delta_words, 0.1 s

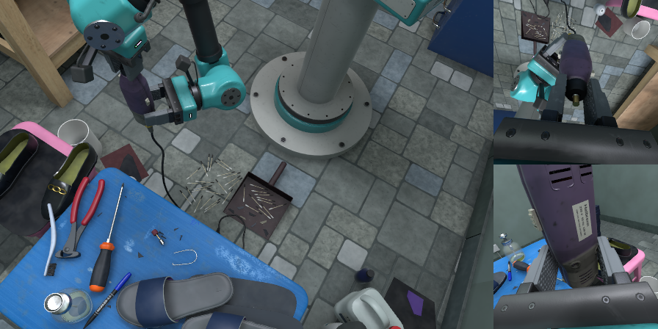R -176 709 455, -93 -6 -37, -37 0 93, 53. L -187 562 452, 1 100 0, -87 0 50, 26. Camera 917, 6 91 41, 100 -7 0

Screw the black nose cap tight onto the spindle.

R up 1 tipaway 0 close 40 L right 0 cw 25 close 6
